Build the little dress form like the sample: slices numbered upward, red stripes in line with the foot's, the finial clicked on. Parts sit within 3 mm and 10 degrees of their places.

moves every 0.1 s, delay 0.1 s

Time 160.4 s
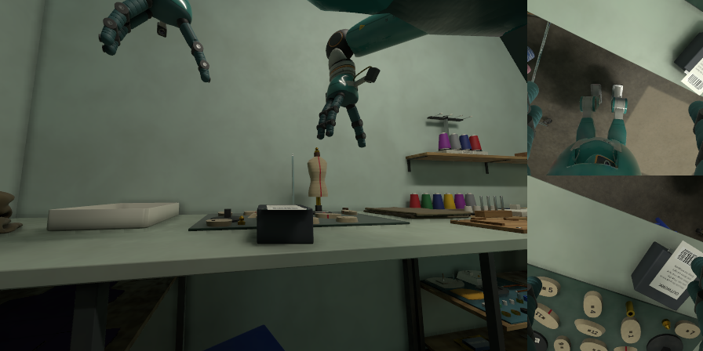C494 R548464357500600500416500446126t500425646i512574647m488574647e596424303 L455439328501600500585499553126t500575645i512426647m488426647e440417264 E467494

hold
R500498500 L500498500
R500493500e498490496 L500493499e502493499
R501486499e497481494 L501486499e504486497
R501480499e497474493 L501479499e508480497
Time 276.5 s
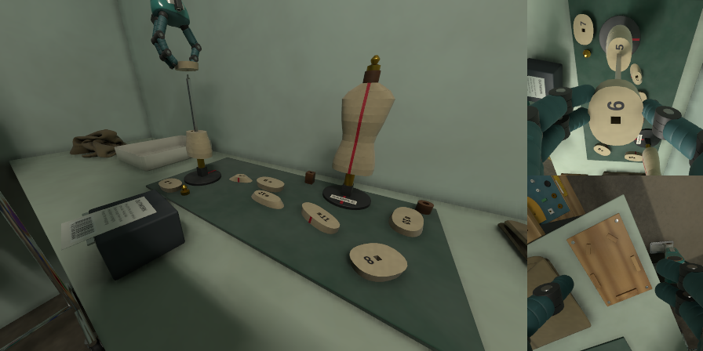C524 R610491192500600500416500446072t500454646i512544646m488544646e580442125 L446478392512598488560502580041t500531645i512475646m488471646e410445335 E552524

hold
hold
L500505501500502500500
L500509501500504500500
L499510501
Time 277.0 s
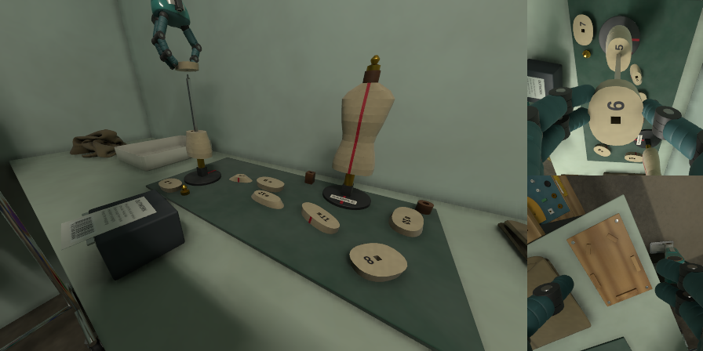C524 R610491192500600500416500446072t500454646i512544646m488544646e580442125 L446480393512599488561502579041t500531645i512475646m488471646e410445335 E552524

L499509501
L500509500
L500511500
L500518500498500500500
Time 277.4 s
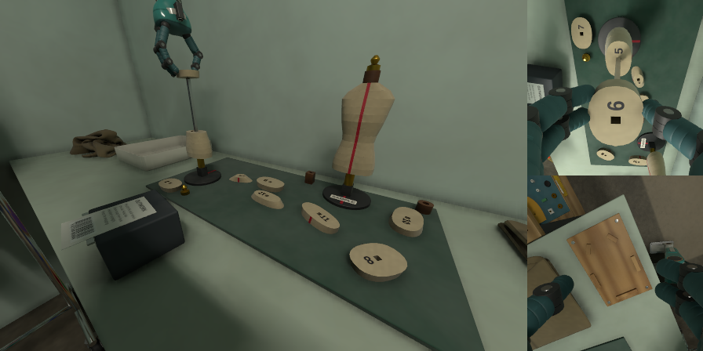C524 R610491192500600500416500446072t500454646i512544646m488544646e580442125 L446484393512599488563502578041t500531645i512475646m488471646e409445334 E552524

L500525501496500499500
L500530501495500499500
L499532501495500499500
L500535501495500499500
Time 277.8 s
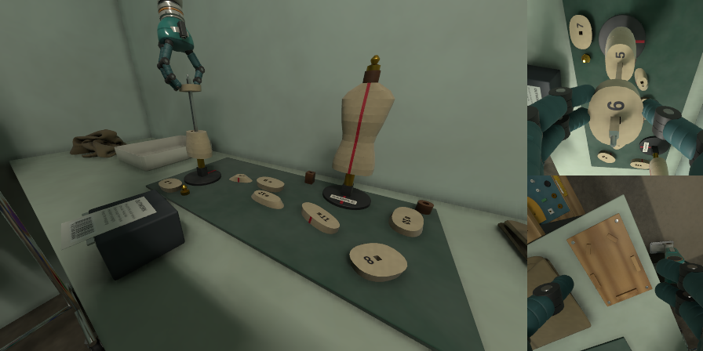C524 R610491192500600500416500446072t500454646i512544646m488544646e580442125 L446495393513598482563506578041t500531645i512475646m488471646e410448335 E552524

L500537501
L500539501499500500500
L499539500
L500531500
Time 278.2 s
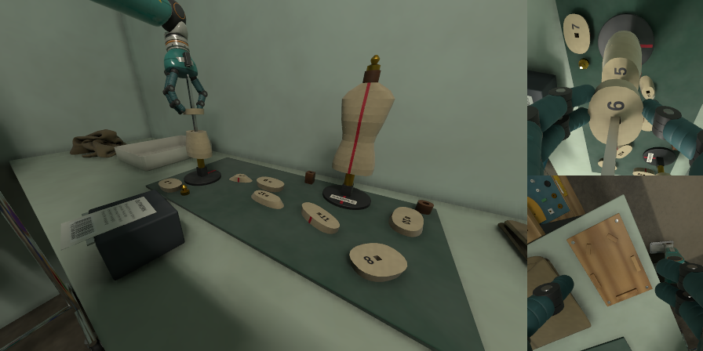C524 R610491192500600500416500446072t500454646i512544646m488544646e580442125 L446511393513597478563509577041t500531645i512475646m488471646e411451337 E552524

L500519500t500488497i500509498m500509498
L500509500t500496499i500503499m500503499
Lt500501500i500499500m500499500
Lt500502500i500498500m500498500
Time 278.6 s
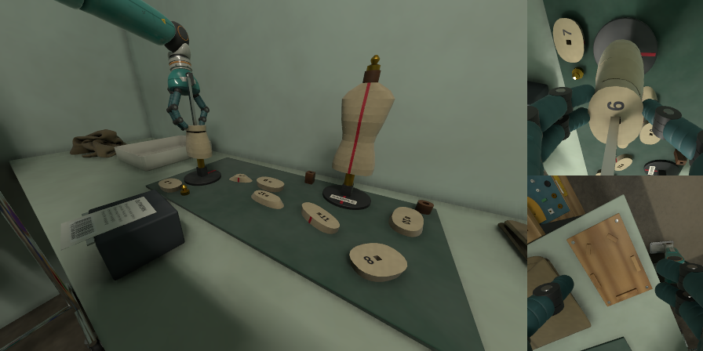C524 R610491192500600500416500446072t500454646i512544646m488544646e580442125 L446519393513597478563509577042t500532645i512474646m488470646e411452337 E552524

Lt500503500i500497500m500497500
Lt500504500i500496500m500496500
Lt500510500i500487500m500490500
Lt500507500m500492500
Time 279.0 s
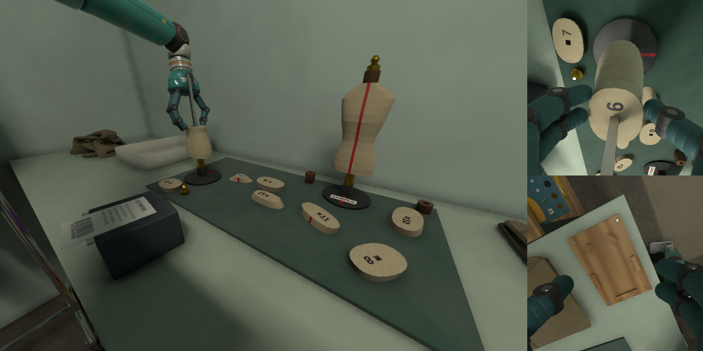C524 R610491192500600500416500446072t500454646i512544646m488544646e580442125 L446519393513597478563509577048t500535645i512472646m488468646e411452337 E552524

hold
hold
hold
hold
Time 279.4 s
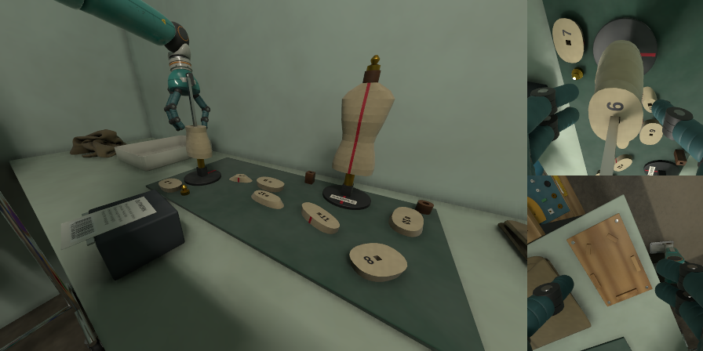C524 R610491192500600500416500446072t500454646i512544646m488544646e580442125 L446519393513597478563509577064t500541645i512460646m488460646e411452337 E552524

L493486505
L483476511t500499500m500501500
L470485511t500495500i500503500m500504500
L461504506501500500500t500498500i500502500m500502500
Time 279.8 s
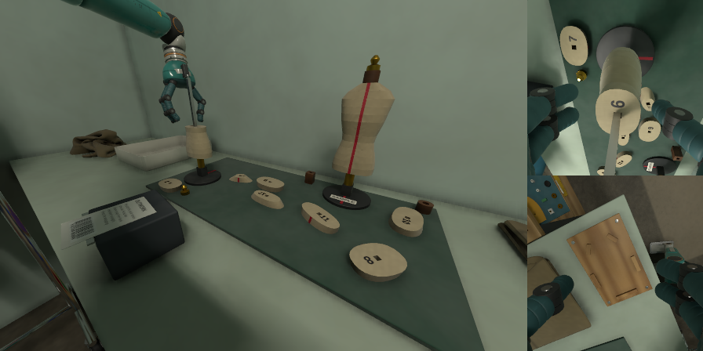C524 R610491192500600500416500446072t500454646i512544646m488544646e580442125 L439513397513597478563509577063t500540645i512460646m488461646e411452337 E552524

L460524494503500501500t500494500i500505500m500505500
L467538481503500501500t500501500i500501500m500500501
L477545470503500500500
L485546466503500500500i500499500m500498500
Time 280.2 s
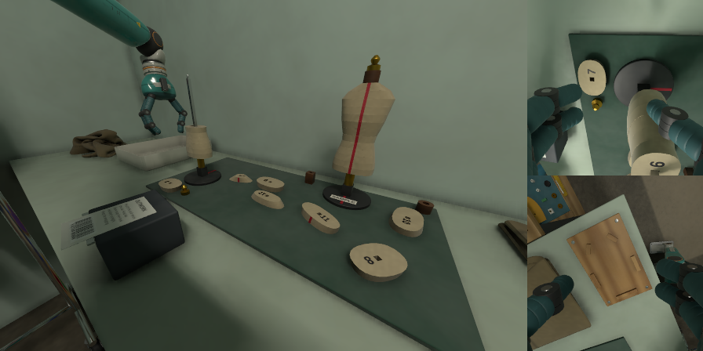C524 R610491192500600500416500446072t500454646i512544646m488544646e580442125 L426524392513597481563507578057t500537645i512463646m488463647e406448333 E552524

L493546464503500500500i500499500
L499543464503500500500
L502534469503500500500
L503523477
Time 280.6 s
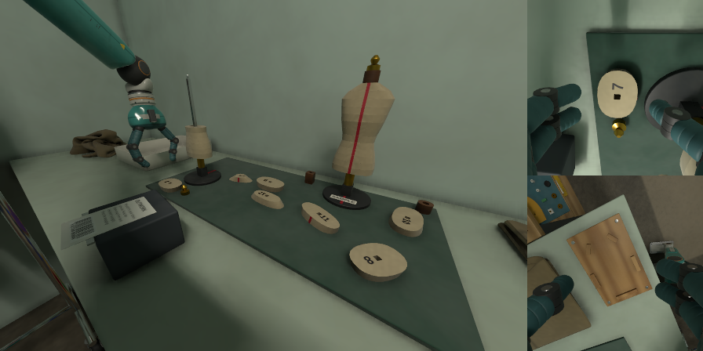C524 R610491192500600500416500446072t500454646i512544646m488544646e580442125 L424545376513598486563503578060t500539645i512463646m488462647e401441327 E552524

L502512488501500500500
L501504497
hold
hold
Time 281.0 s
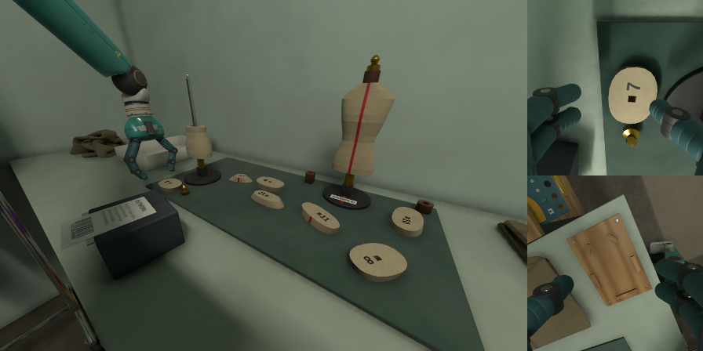C524 R610491192500600500416500446072t500454646i512544646m488544646e580442125 L424548373513598487563502578060t500539645i512463646m488462646e401440326 E552524

hold
hold
L504508503
L508516506500499500500
L508519506
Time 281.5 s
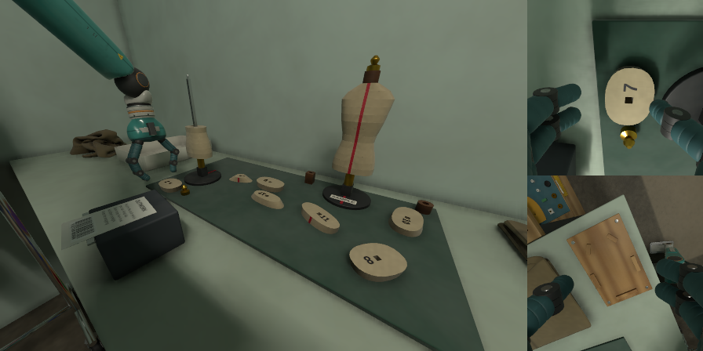C524 R610491192500600500416500446072t500454646i512544646m488544646e580442125 L426551374513598487562502578060t500539645i512463646m488462646e402443328 E552524

L506516504
L504514502
L503511501t500496500i500504500m500504500
L501507500t500495500i500505500m500505500
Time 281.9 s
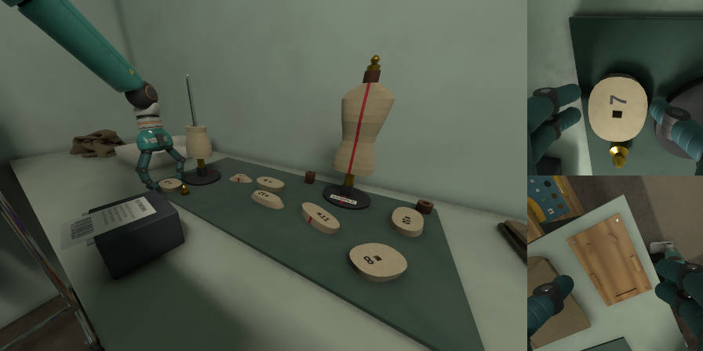C524 R610491192500600500416500446072t500454646i512544646m488544646e580442125 L428557375513598487562502578059t500539645i512463646m488462646e403448331 E552524

Lm500505500
Lt500495500i500505500m500505500
L500500500t500495500i500505500m500505500
Lt500501500i500505500m500501500
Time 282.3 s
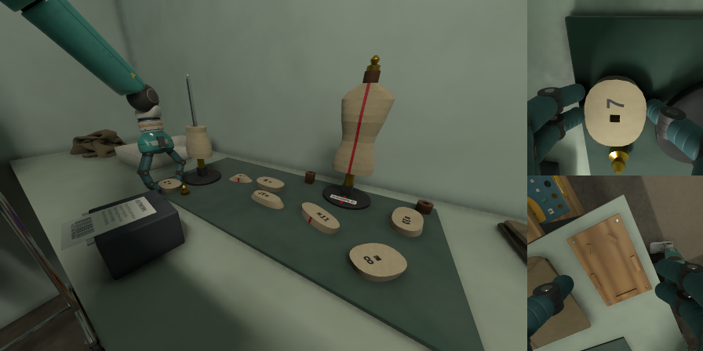C524 R610491192500600500416500446072t500454646i512544646m488544646e580442125 L428558375513598487562502578050t500534645i512467647m488466647e403448331 E552524

Li500505500m500499500
Li500505500
Li500505500
Li500505500
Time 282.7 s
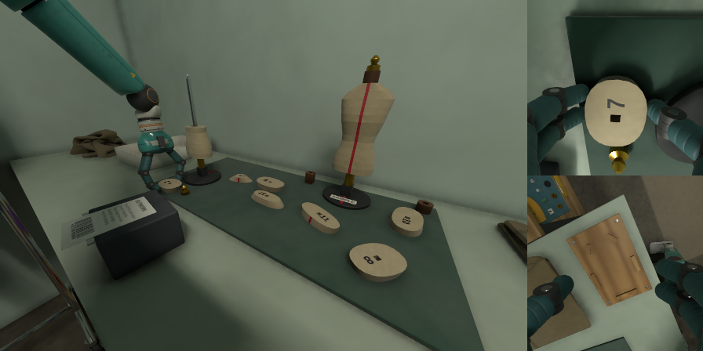C524 R610491192500600500416500446072t500454646i512544646m488544646e580442125 L428558375513598487562502578051t500536645i512470647m488465647e403448331 E552524

Lt500499500i500501500m500501500
Lt500493499i500505499m500506499
Lt500487498i500509498m500510498
Lt500484497i500513497m500512498
L500498499
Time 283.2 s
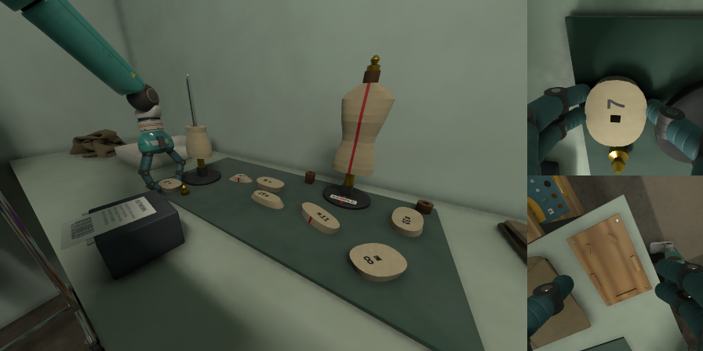C524 R610491192500600500416500446072t500454646i512544646m488544646e580442125 L428558375513598487562502578047t500533645i512471647m488467646e403448331 E552524

L497484496t500484497i500514497m500513498
L494466493
L497450496
L502441500500499500500t500484496e492473478
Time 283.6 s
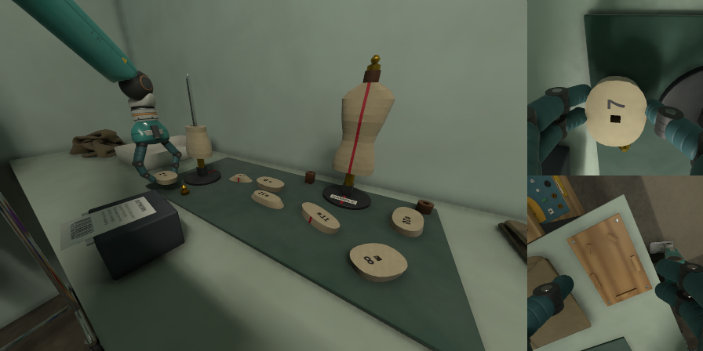C524 R610491192500600500416500446072t500454646i512544646m488544646e580442125 L427545373513598488562502578046t500533645i512472647m488468646e401439326 E552524

L505438504
L506439505
L506438506
L506438506500499500500
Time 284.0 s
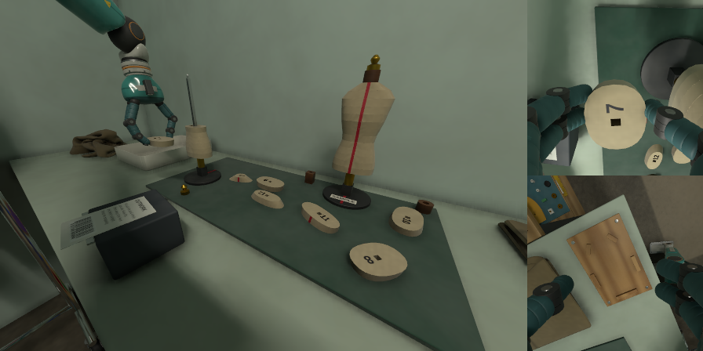C524 R610491192500600500416500446072t500454646i512544646m488544646e580442125 L429518375512598488561502579045t500533645i512473647m488469647e399430317 E552524

L506439506
L506439507499499500500
L509439510499499500500
L514444514
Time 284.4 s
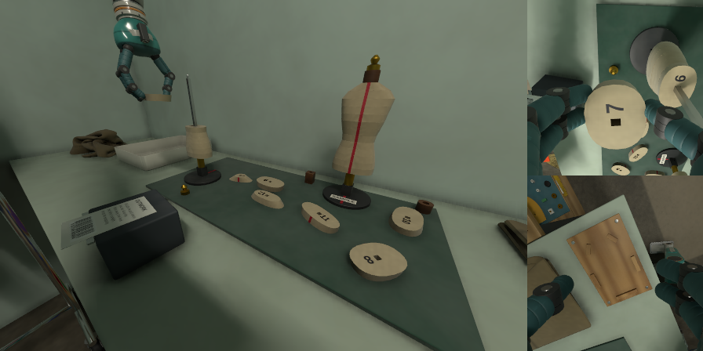C524 R610491192500600500416500446072t500454646i512544646m488544646e580442125 L432491378513599488560502580045t500533645i512473647m488469647e400426315 E552524

L523456522e510520526
L530471529e514541542
L529488529500499500500
L524501525
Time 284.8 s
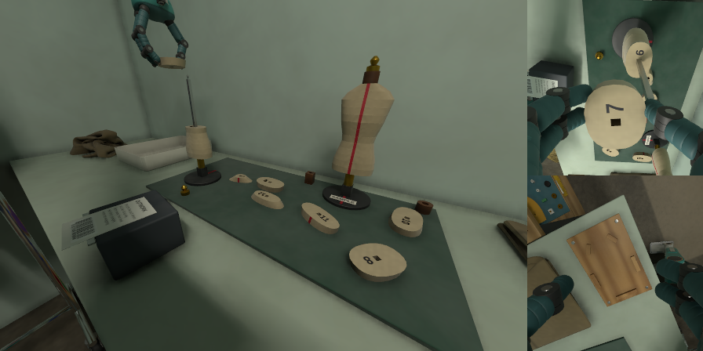C524 R610492192500600500416500446072t500454646i512544646m488544646e580442124 L442477388513598488560502580045t500533645i512473647m488469647e406440329 E552524

L516505515
L507503506
hold
hold
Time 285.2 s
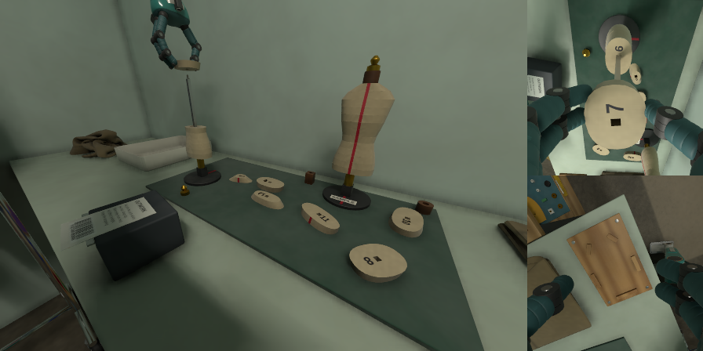C524 R610492192500600500416500446072t500454646i512544646m488544646e580442125 L446479392513598488559502581045t500533645i512473647m488469647e410448336 E552524

hold
hold
L501500500
hold
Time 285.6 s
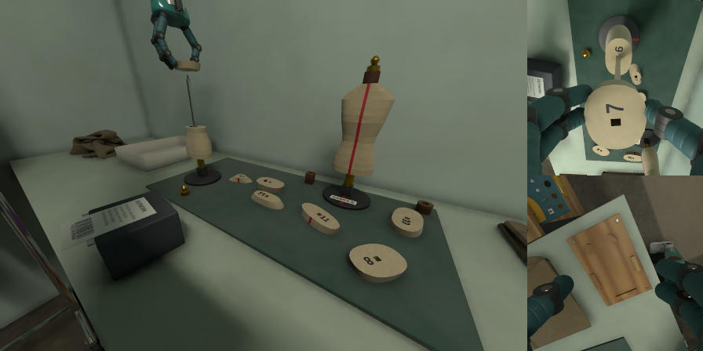C524 R610492192500600500416500446072t500454646i512544646m488544646e580442125 L446479392513598488559502581045t500533645i512473647m488469647e410448336 E552524

hold
hold
L499503502501505498500
L498506503502509496500
L498508502501507497500
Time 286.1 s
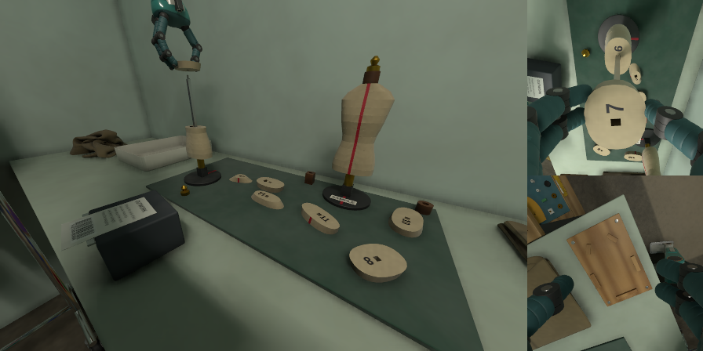C524 R610492192500600500416500446072t500454646i512544646m488544646e580442125 L446480393514598489563500578045t500533645i512473647m488469647e409448335 E552524

L499509500
L500509500500501500500
L500509500
L500512500
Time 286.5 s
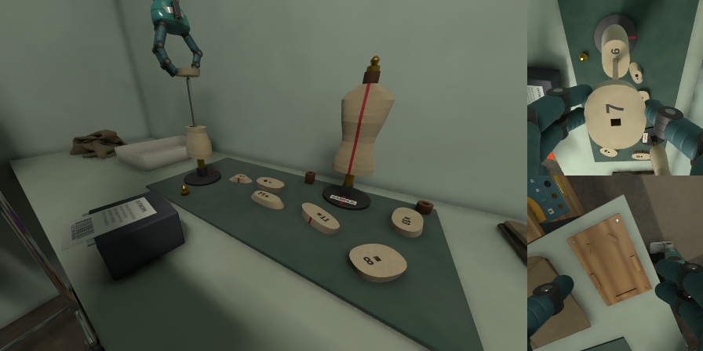C524 R610492192500600500416500446072t500454646i512544646m488544646e580442125 L446483393515598488567499575045t500533645i512473647m488469647e408447334 E552524

L500516500499500500500
L500523501496500499500
L500531501494500499500
L500535501494500499500
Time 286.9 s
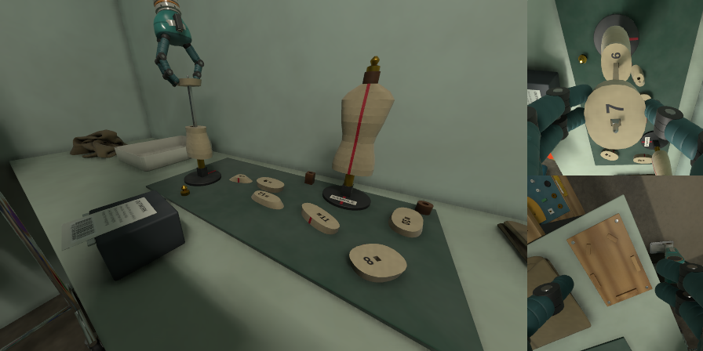C524 R610492192500600500416500446072t500454646i512544646m488544646e580442125 L446492393516598485567501575045t500533645i512473647m488469647e408449335 E552524

L500536501496500500500
L500539500497500500500
L500540500e500507502
L499532500
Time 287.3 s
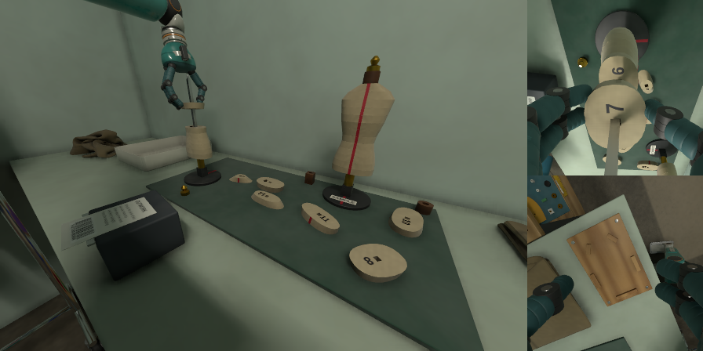C524 R610492192500600500416500446072t500454646i512544646m488544646e580442125 L446508393516596479567505574045t500533645i512473647m488469647e409454336 E552524

L500520500t500489498i500509498m500509499
L500509500t500496499i500503499m500503499
Lt500501500i500499500m500499500
Lt500502500i500498500m500498500
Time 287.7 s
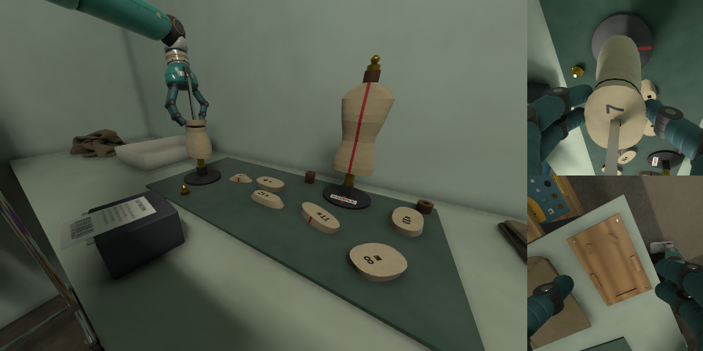C524 R610491192500600500416500446072t500454646i512544646m488544646e580442125 L446515393516596479567505574046t500533645i512473647m488468647e408454336 E552524

Lt500503500i500497500m500497500
Lt500504500i500496500m500496500
Lt500510500i500487500m500490500
Lt500507500m500492500
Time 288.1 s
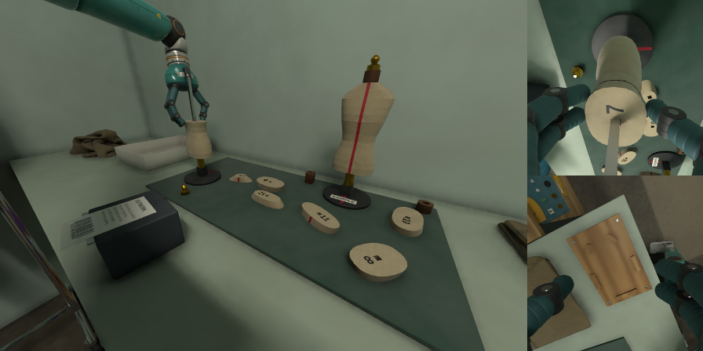C524 R610491192500600500416500446072t500454646i512544646m488544646e580442125 L446515393516596479567505574053t500537645i512469647m488465647e408454336 E552524

hold
hold
hold
hold
